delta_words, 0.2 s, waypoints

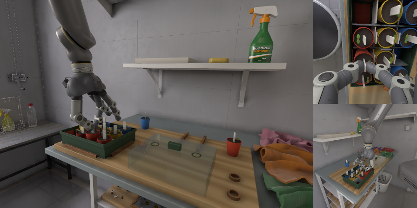R -215 178 515, 7 99 10, 47 -12 87, 0, tips 0 -12 175, 30 108 170, 0 9 177, -30 95 176. Base. Camera 294, 1 19 98, 100 -3 0

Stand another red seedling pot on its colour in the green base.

R down 10 tipaway 0t500510496i500501499m500485493r500500500 B500500500
